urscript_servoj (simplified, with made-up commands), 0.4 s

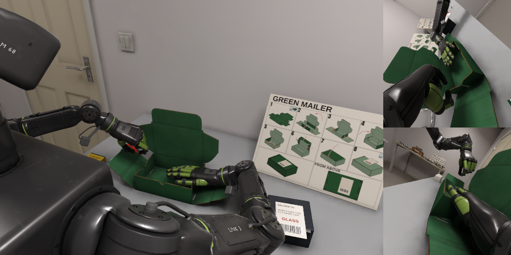R joints 52 23 -59 52 122 -74 -85, 493 -49 818, -19 45 -87, -3 89 46, 29, tips 54 104 75, 27 144 97, 4 153 102, -17 145 98, -40 123 85. L joints 53 54 -57 108 79 -53 -40, 496 158 927, 35 -1 -94, -19 98 -8, 7, tips 18 -31 106, 18 -63 108, 6 -44 74, -10 -41 65, -22 -39 59. Torso joints 425. Base. Camera -121 -380 1488, 77 40 -50, 45 -89 -1
right: servoj([0.9016, 0.3955, -1.0322, 0.9103, 2.1219, -1.2943, -1.4877])
right: rq_move(177)
right: set_thumb([0.054, 0.104, 0.075])
right: set_index([0.027, 0.144, 0.097])
right: set_middle([0.004, 0.153, 0.102])
right: set_ring([-0.017, 0.145, 0.098])
right: set_little([-0.040, 0.123, 0.085])
left: servoj([0.9331, 0.9350, -1.0006, 1.8846, 1.3806, -0.9215, -0.7003])
left: rq_move(236)
left: set_thumb([0.018, -0.031, 0.106])
left: set_index([0.018, -0.063, 0.108])
left: set_middle([0.006, -0.044, 0.074])
left: set_ring([-0.010, -0.041, 0.065])
left: set_little([-0.022, -0.039, 0.059])
set_torso([0.425])
set_base([0.000, 0.000, 0.0000])

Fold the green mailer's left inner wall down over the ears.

right: servoj([0.8959, 0.3714, -1.0348, 0.8490, 2.1275, -1.3177, -1.5087])
right: rq_move(174)
right: set_thumb([0.057, 0.103, 0.076])
right: set_index([0.027, 0.143, 0.097])
right: set_ring([-0.017, 0.145, 0.097])
left: servoj([0.8658, 0.9977, -0.7346, 1.5466, 2.1180, -1.2567, -1.1421])
left: rq_move(235)
left: set_middle([0.006, -0.044, 0.075])
left: set_ring([-0.010, -0.040, 0.065])
left: set_little([-0.021, -0.039, 0.059])
set_base([0.000, 0.000, -0.0004])
